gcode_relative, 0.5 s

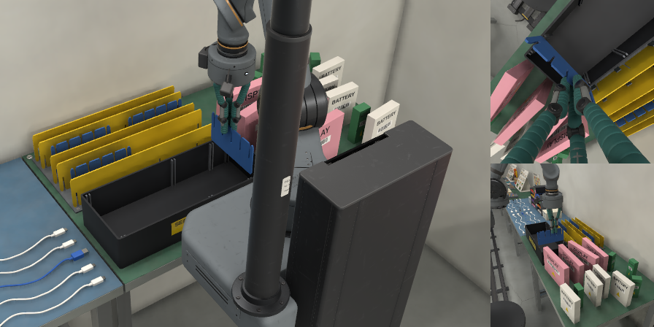R 441 -145 165, 0 0 -100, 0 100 0, 7. Base. Camera -621 689 1187, 59 -49 -64, -60 -80 6

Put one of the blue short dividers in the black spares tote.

G91 G1 X1.5 Y-0.7 Z-24.9 A0.2 B-0.1 C0.1 S0.0
